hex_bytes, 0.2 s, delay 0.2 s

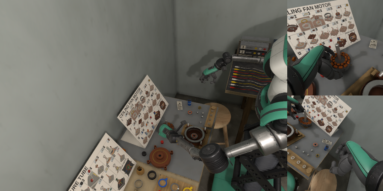R 310 1046 1126, -4 99 -16, -97 0 23, 17, tips 17 24 107, 17 69 108, 6 44 75, -10 40 66, -21 39 60. L 5 1170 848, 16 86 48, 77 20 -61, 46, tips 15 -5 124, 15 -88 125, 6 -43 74, -10 -40 66, -21 -39 60. Base. Camera 1235, -9 70 71, 99 13 0

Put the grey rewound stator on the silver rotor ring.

800800800800800800D3280080080080080080080080080080080080080080080081E80987E80080080085A800800800800800800800800800800800800800800800800800800
